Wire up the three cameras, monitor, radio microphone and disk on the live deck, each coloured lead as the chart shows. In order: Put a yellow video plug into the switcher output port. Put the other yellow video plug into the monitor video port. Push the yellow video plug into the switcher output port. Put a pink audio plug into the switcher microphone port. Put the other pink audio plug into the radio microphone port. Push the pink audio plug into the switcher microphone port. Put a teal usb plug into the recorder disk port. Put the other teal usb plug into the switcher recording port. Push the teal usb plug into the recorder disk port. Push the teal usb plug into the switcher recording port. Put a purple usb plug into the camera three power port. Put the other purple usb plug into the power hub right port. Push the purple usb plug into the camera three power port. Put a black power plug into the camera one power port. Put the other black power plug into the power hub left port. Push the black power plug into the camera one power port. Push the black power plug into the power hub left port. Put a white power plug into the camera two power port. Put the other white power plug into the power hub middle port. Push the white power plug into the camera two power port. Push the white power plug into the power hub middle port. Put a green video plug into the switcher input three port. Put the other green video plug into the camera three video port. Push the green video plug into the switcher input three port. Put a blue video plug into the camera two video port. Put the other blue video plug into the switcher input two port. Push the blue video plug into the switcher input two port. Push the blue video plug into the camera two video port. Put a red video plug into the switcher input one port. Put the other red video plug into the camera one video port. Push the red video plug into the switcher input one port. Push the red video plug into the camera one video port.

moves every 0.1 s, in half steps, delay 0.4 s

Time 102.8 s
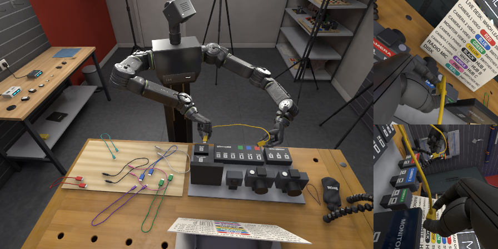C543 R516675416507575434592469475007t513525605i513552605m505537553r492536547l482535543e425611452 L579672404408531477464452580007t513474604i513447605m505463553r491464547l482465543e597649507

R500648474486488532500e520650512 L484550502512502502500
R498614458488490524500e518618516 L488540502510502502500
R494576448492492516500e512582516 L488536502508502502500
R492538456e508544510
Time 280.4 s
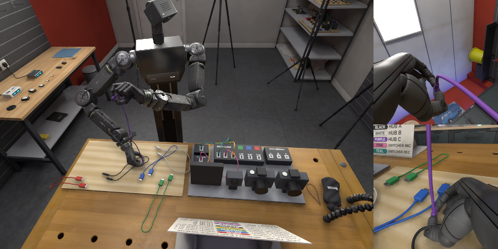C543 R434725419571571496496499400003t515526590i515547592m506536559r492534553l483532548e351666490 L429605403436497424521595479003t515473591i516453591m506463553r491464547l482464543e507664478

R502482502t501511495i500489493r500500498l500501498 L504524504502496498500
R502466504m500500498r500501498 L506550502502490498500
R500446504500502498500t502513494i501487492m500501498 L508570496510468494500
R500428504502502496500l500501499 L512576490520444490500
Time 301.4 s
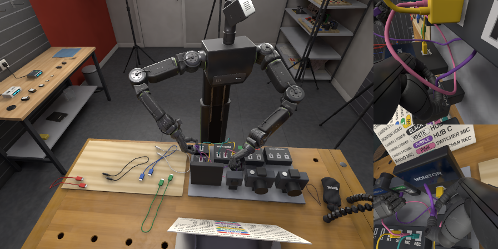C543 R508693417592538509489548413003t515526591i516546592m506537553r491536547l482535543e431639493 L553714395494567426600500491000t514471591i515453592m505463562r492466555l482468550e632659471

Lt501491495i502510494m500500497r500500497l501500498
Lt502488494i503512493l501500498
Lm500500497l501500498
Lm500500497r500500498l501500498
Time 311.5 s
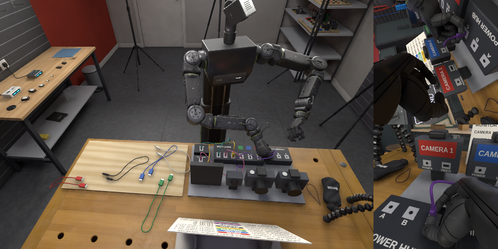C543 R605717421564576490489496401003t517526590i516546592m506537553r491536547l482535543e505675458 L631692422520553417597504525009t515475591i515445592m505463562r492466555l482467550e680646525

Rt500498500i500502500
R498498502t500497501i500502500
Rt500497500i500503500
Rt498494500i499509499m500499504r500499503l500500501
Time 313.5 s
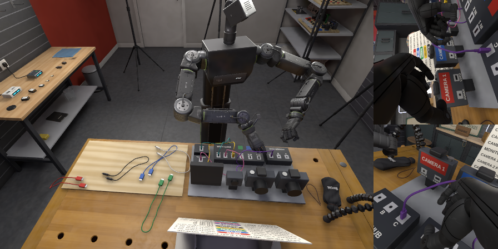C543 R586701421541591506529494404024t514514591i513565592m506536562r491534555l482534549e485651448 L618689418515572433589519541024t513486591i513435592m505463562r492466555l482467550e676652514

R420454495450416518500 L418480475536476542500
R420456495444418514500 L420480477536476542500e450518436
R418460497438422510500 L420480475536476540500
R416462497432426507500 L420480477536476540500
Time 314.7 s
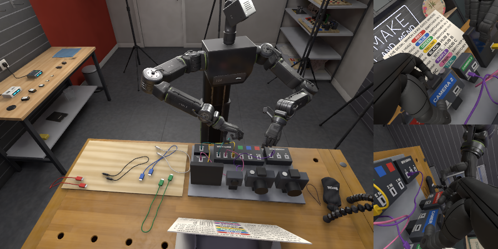C543 R547682416526583451597480515024t514514590i513565592m506536562r491534555l482533550e449624464 L580681407472595484545528585024t513486591i513435592m505463562r492466555l482467550e653663486

R484496500
R498498502494500500500
hold
L502498502500500500500
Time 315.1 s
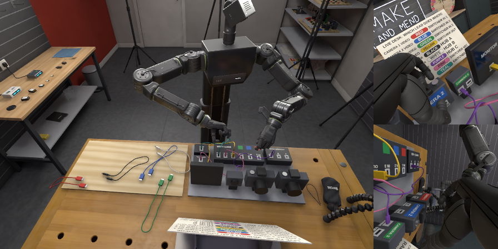C543 R535678414535560428593490536024t514514590i513565592m506536562r491534555l482533550e440631475 L571680405459591492534523591024t513486591i513435592m505463562r492466555l482467550e648665483

hold
hold
B500497499
R502498502 B499490498
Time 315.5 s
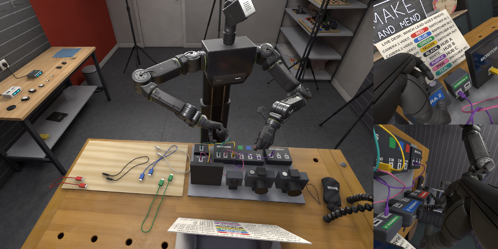C543 R534678413535557425592492537024t514514590i513565592m506536562r491534555l482533550e439632476 L571680405458591493533523592024t513486591i513435592m505463562r492466555l482467550e647665482

B499483496
B499476494
B498469491
B497462490
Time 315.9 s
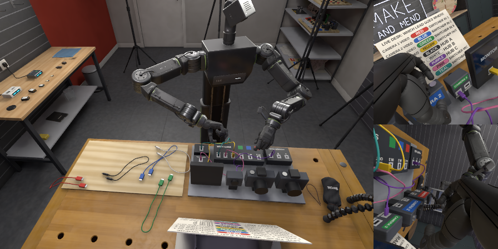C543 R534678413535557425593492537024t514514590i513565592m506536562r491534555l482533550e437632476 L570680405458590493533523591024t513486591i513435592m505463562r492466555l482467550e646665482

B497456488
B497451487
B497446485
B496441484
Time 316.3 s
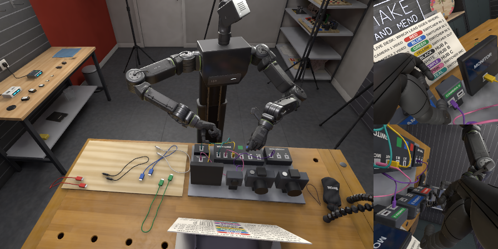C543 R523678413534557425593492535024t514514590i513565592m506536562r491534555l482533550e428632477 L560680404458590493535523591024t513486591i513435592m505463562r492466555l482467550e637665480

B496437483
B495434483
B495433482
B495431481
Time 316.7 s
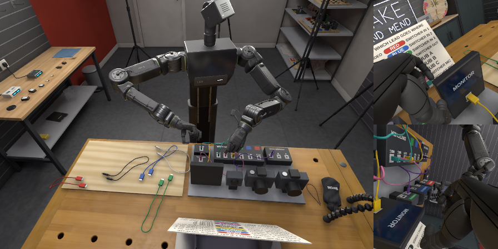C543 R499678412531557424594492532024t514514590i513565592m506536562r491534555l482533550e406632480 L535680402458591495538523590024t513486591i513435592m505463562r492466555l482467550e615665475

B495430481
B495430481
B495431482
B495433482
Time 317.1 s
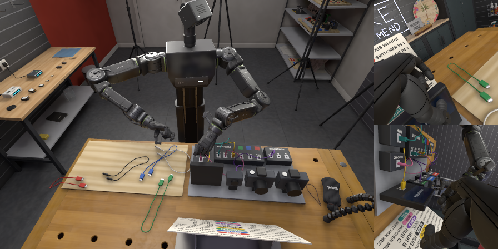C543 R465678412527557422596491527024t514514590i513565592m506536562r491534555l482533550e377632485 L501680400458591497542523588024t513486591i513435592m505463562r492466555l482467550e585665470

B495435483
B496439483
B496442484
B497447486
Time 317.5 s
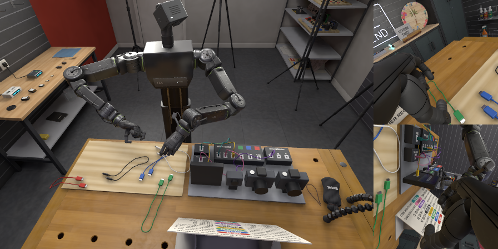C543 R429678415523557421597491522024t514514590i513565592m506536562r491534555l482533550e345632492 L464680401458591499547523585024t513486591i513435592m505463562r492466555l482467550e552665465

B497452487
B497458489
B497464490
B498471492
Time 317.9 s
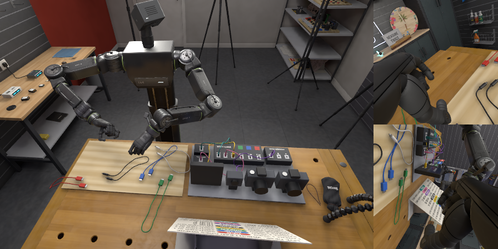C543 R394678419519557420598491517024t514514590i513565592m506536562r491534555l482533550e312632501 L428680403458591502552523583024t513486591i513435592m505463562r492466555l482467550e517665463

B499477494
B499484496
B500492498
hold
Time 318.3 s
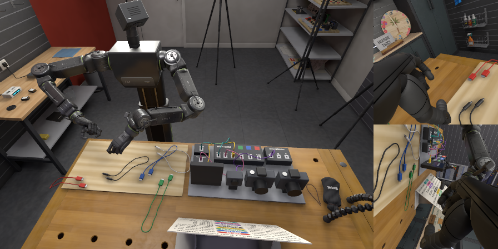C543 R376678422517557419599491514024t514514590i513565592m506536562r491534555l482533550e299632506 L409680405458591503554523581024t513486591i513435592m505463562r492466555l482467550e503665463

hold
hold
hold
hold
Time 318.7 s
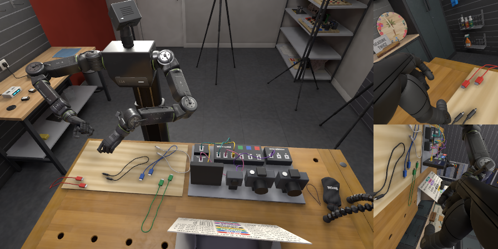C543 R367678424516556419599491513024t514514590i513565592m506536562r491534555l482533550e291632508 L400680406458591503555523580024t513486591i513435592m505463562r492466555l482467550e494665462

hold
hold
hold
L502504502
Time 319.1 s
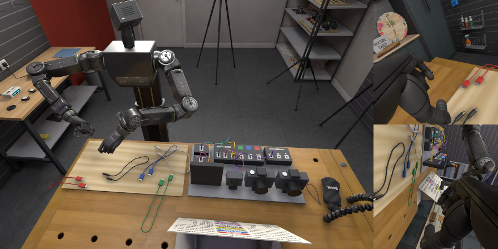C543 R368678423515557419599492513024t514514590i513565592m506536562r491534555l482533550e291632508 L401680406458591503555523580024t513486591i513435592m505463562r492466555l482467550e494665462

L494528502504494498500
L484560502510486498500
L472598502516476496500
L464628502520470494500
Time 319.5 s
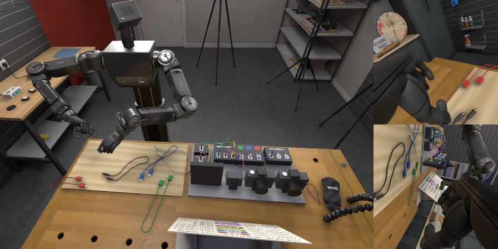C543 R367678424515557419599491513024t514514590i513565592m506536562r491534555l482533550e291632508 L401680406458591503555523580024t513486591i513435592m505463562r492466555l482467550e494665462

L458648502524466494500
L456654504524464492500
L460640504522466494500
L468616504518472494500
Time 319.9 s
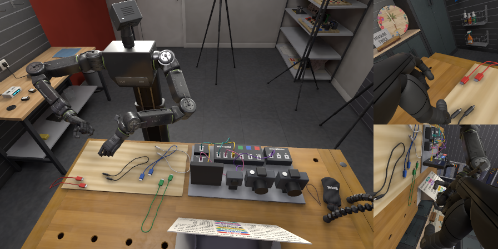C543 R368678424515557419599491513024t514514590i513565592m506536562r491534555l482533550e291632508 L399687406458591505550519584024t513486591i513435592m505463562r492466555l482467550e492668463

L480574504
L490538504504490498500
hold
L502504502
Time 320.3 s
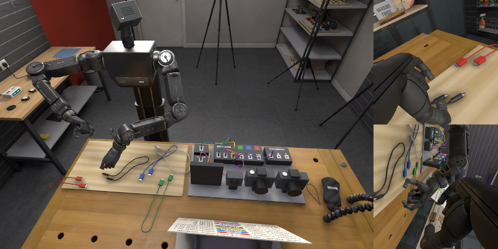C543 R367678423515557419599491513024t514514590i513565592m506536562r491534555l482533550e291632508 L391713406460591510533504594024t513486591i513435592m505463562r492466555l482467550e478679467

hold
hold
L496510496t501495500i501505500
L488522492500502500500
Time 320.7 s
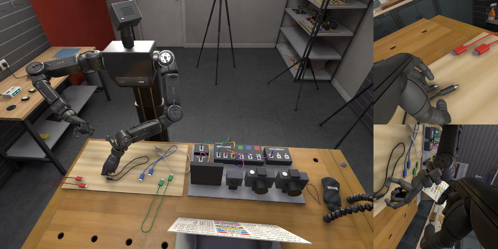C543 R367678423515557419599491513024t514514590i513565592m506536562r491534555l482533550e291632508 L389720406461591511527500596024t513486591i513435592m505463562r492466555l482467550e475680468

L484536490i500505500
L484544490500504500500i500505500e468496496
L490544494i500505500e474498498
L496538498t500498500i501505500
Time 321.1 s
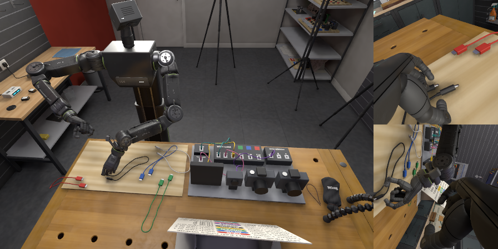C543 R367678424515557419599491513024t514514590i513565592m506536562r491534555l482533550e291632508 L389720406461591511527500596023t513485591i514436592m505463562r492466555l482467550e475681469

L500524500t500497500i501505500
Lt500496499i500505500
Lt500496499i500505500
Lt500496500i500505500
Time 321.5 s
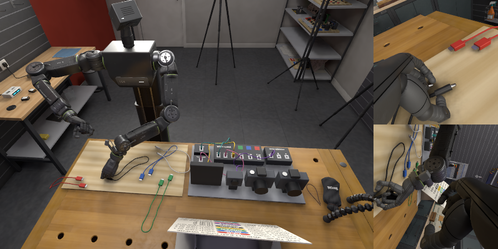C543 R367678423515557419599491513024t514514590i513565592m506536562r491534555l482533550e291632508 L386728404461591512529500596015t514480591i514444592m505463562r492466555l482467550e469680468

Lt500497500i500505500
Lt500497500i500505500
Lt500497500i501505500
Lt500501500i500503500
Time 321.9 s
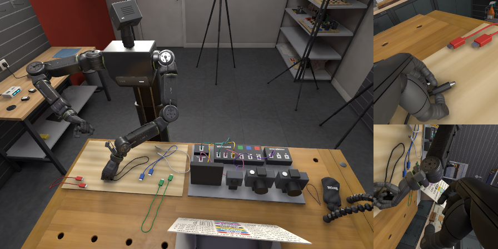C543 R368678424515556419599491513024t514514590i513565592m506536562r491534555l482533550e291632508 L386728404461592511529501596008t514476590i515449592m505463562r492466555l482467550e469680468

Lt500499499i500502498
Lt501496498i501504497m500500497r500499498l500500498
Lr500500497
Lt501493497i501506497
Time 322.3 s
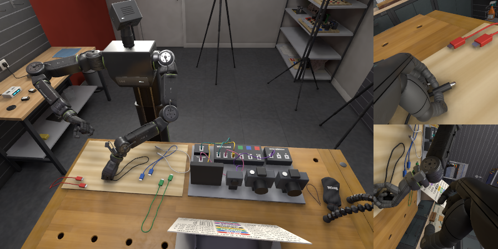C543 R368678424515556419599491513024t514514590i513565592m506536562r491534555l482533550e291632508 L386729404461592510529501596002t514473591i516454592m505463562r492466555l482467550e469680468

Li501507497m500500497r500500498l501500498
Lt500492497r500500498
Li501507496m500500497r500500498l501499498
hold
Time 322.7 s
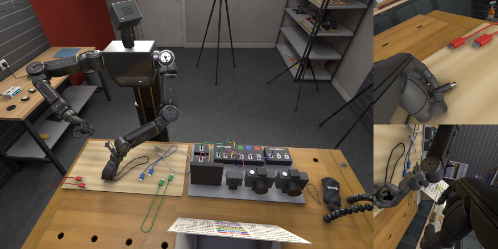C543 R368678424515556419599491513024t514514590i513565592m506536562r491534555l482533550e291632508 L386729404462592510529501596002t515474590i516455592m505463560r491466553l482467549e469680468

Lm500500497r500500498l500500498
hold
Lm500500498r500499498l500500498
hold
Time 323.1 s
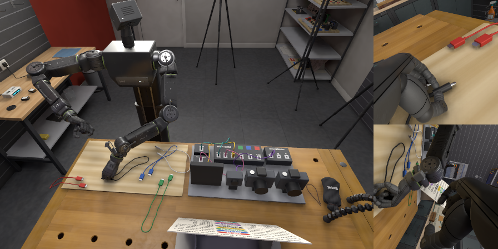C543 R368678424515556419599491513024t514514590i513565592m506536562r491534555l482533550e291632508 L386729404461592511529501596002t515473591i516455592m506463557r492466551l483467546e469680468

Lm500499499l500499499
hold
hold
R492504502502502500500 L502478504t501491496i502508496r500499499l500499499
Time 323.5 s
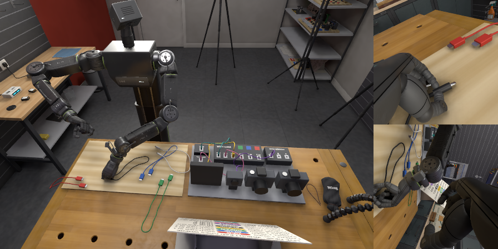C543 R367678424515556419599491513024t514514590i513565592m506536562r491534555l482533550e291632508 L386729404461592511529501596002t515473591i516455592m506463554r492466549l482467544e469680468

R480508502504502500500 L504444506502500502500t501488494i502511493
R468512504506502500500 L508396510500506506500r500499499
R462516506508504500500 L514358518500512512500t501490495i500509494m500500499r500499499
R464526506504508498500 L514336528498522522500t502489495i501510494e564464478
R474540502502514494500 L508328538496528534500t502488494i502511493e566464481
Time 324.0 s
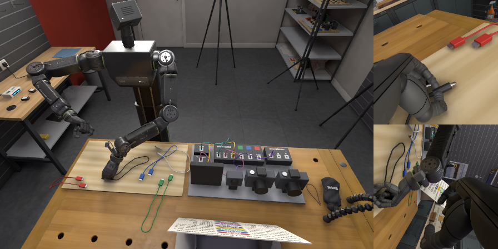C543 R367678424515557419599491513024t514514590i513565592m506536562r491534555l482533550e291632508 L386729404462592511529501596002t515473591i516455592m506462553r492465548l482466543e469680468

R486554496496520492500 L498328544494532542500t502486493i503512492
R498564492494524490500 L488330550492534548500
R508564490496524492500 L478332556492536552500
R514562492498524494500 L472336560492536556500
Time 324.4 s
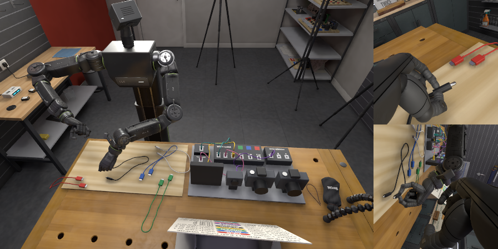C543 R362681424514560421599491510024t514514590i513565592m506536562r491534555l482533550e290634512 L387710406457590513533502594002t515473591i516455592m506462552r492464547l482465543e476677466

R514556492502522498500 L465338568494536560500
R512554494504522500500 L465342570494534560500
R508544498510518504500 L472336560496528552500
R502536500514514508500 L482330546496522540500
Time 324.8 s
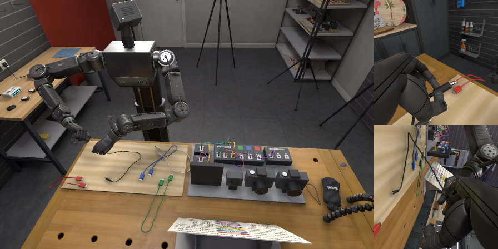C543 R360691422507557418599485498024t514514590i513565592m506536562r491534555l482533550e291637508 L384680414438576519548518586002t515473591i516455592m506462552r492464547l482465543e485673464

R498526502518508510500 L490326528498514524500
R494522504520506512500 L498330516e478422452
R496518504520506512500 L500340510500504506500
R496516504518506512500 L502354506
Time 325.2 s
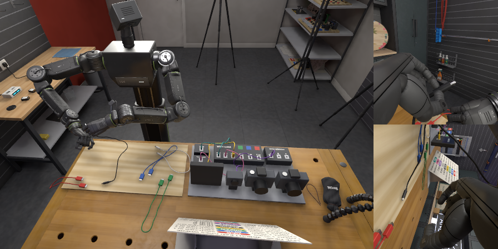C543 R362700421498560420598485486024t514514590i513565592m506536562r491534555l482533550e295633500 L378655424422557528554536576002t515473591i516455592m506462552r492464547l482465543e483671463

R496514504516506510500 L502370504
R496512504514504508500 L502386504t500490495i502510494
R496510504512504508500 L502404504t500494497i502507496
R498508504510504506500 L502420504t500493497
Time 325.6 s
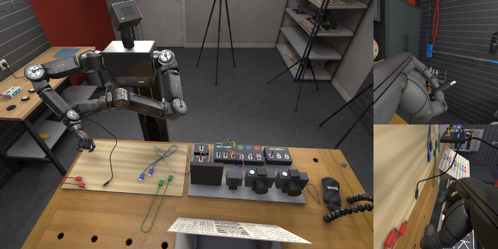C543 R360704422492567426598492482024t514514590i513565592m506536562r491534555l482533550e298627494 L377629426420551531555541573002t515473591i516455593m506462552r492464547l482465543e479659455

R500506502510502506500 L504436504
R500506502508502504500 L504452504
L504470504
hold
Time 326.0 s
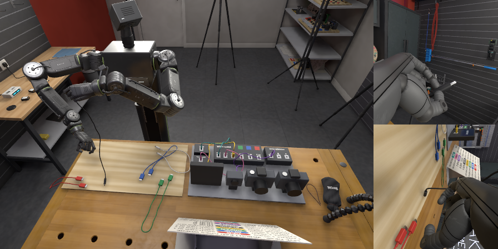C543 R359706422487572431598498479024t514514590i513565592m506536562r491534555l482533550e300623491 L377613426420551532555541573002t515473591i517455593m506462552r492464547l482465543e477650452

hold
hold
hold
Lt503493497i499507495
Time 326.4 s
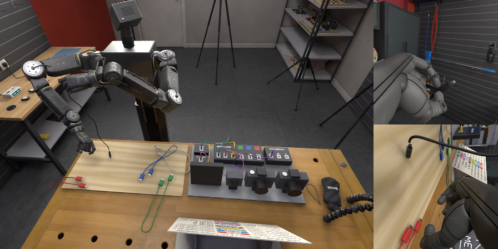C543 R359707422484574435598501478024t514514590i513565592m506536562r491534555l482533550e302620488 L377604426420550532555541573002t514473591i519455593m506462552r492464547l482465543e475644450

hold
R506498502 L506500502
L508500502
hold
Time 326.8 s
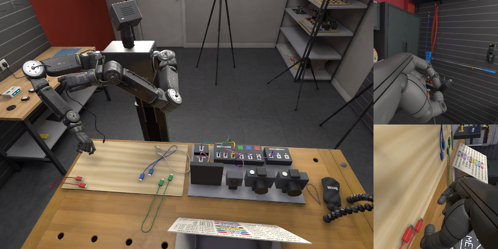C543 R359707422484574435598501478024t514514590i513565592m506536562r491534555l482533550e302620488 L377604426420550532555541573002t514473591i519455593m506462552r492464547l482465543e475644450

hold
hold
hold
L502498502
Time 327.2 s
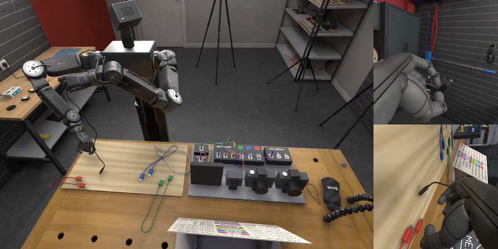C543 R359707422484574435598501478024t514514590i513565592m506536562r491534555l482533550e303620488 L377604426420550532555541573002t514473591i519455593m506462552r492464547l482465543e475644450

hold
hold
hold
hold
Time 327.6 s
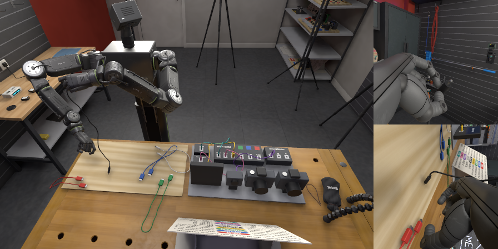C543 R359707422484574435598501478024t514514590i513565592m506536562r491534555l482533550e303620488 L378604426420550532555541573002t514473591i519455593m506462552r492464547l482465543e475644450

hold
hold
hold
hold
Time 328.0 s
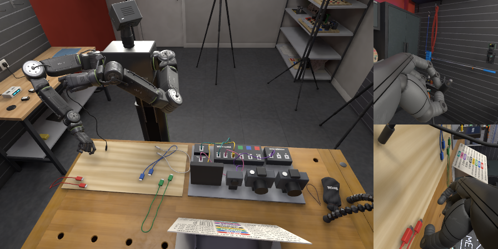C543 R359707422484574435598501478024t514514590i513565592m506536562r491534555l482533550e303620488 L377604426420550532555541573002t514473591i519455593m506462552r492464547l482465543e475644450

hold
hold
hold
hold
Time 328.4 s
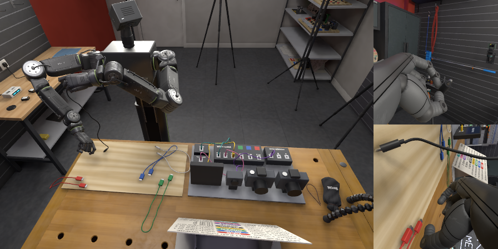C543 R359707422484574435598501478024t514514590i513565592m506536562r491534555l482533550e303620488 L377604426420550532555541573002t514473591i519455593m506462552r492464547l482465543e475644450

Lt503492496
hold
hold
hold
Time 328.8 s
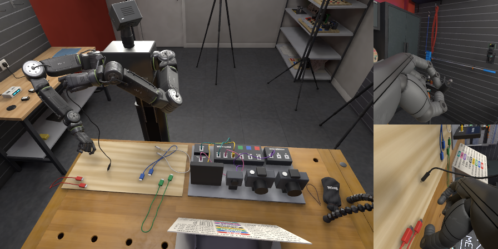C543 R359707422484574435598501478024t514514590i513565592m506536562r491534555l482533550e303620488 L377604426420550532555541573002t514473591i519455593m506462552r492464547l482465543e475644450

hold
hold
hold
hold
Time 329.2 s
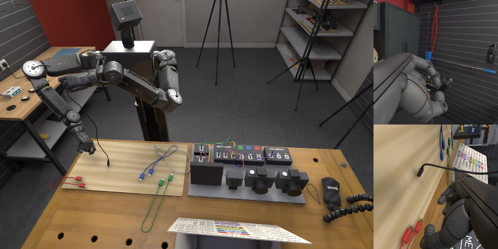C543 R359707422484574435598501478024t514514590i513565592m506536562r491534555l482533550e303620488 L377604426420550532555541573002t515473592i519455593m506462552r492464547l482465543e475644450

hold
hold
hold
hold
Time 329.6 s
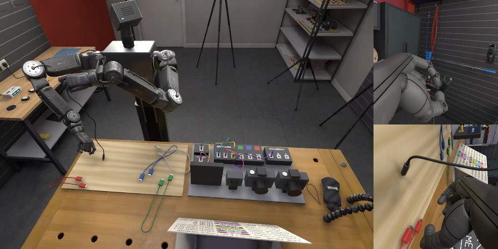C543 R359707422484574435598501478024t514514590i513565592m506536562r491534555l482533550e303620488 L377604426420550532555541573002t515473592i519455593m506462552r492464547l482465543e475644450

hold
L502492504
L502486504
L504478504
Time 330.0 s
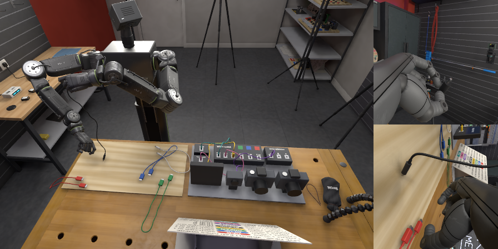C543 R359707422484574435598501478024t514514590i513565592m506536562r491534555l482533550e303620488 L377604426420550532555541573002t515473592i519455593m506462552r492464547l482465543e475644450

L504474504
L504472504
L502476502
L502484502
